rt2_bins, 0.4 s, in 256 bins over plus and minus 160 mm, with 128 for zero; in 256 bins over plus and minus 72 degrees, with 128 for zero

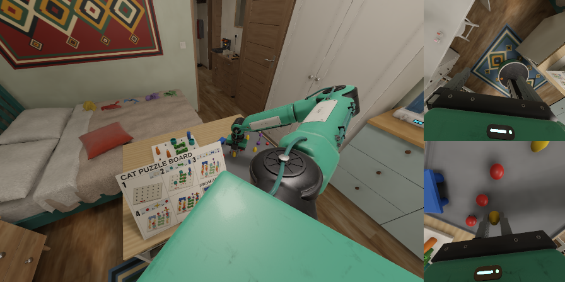R 315 -617 55, 1 1 -100, -98 -19 -1, 23. L 519 460 447, 0 0 -100, 0 -100 0, 110. Base. Head -55 43. Camera 101 -69 696, 42 -60 -68, -82 -57 0

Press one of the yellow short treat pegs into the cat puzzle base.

0 191 142 151 128 128 130 255 128 128 128 128 128 128 0 128 128 128 128 128
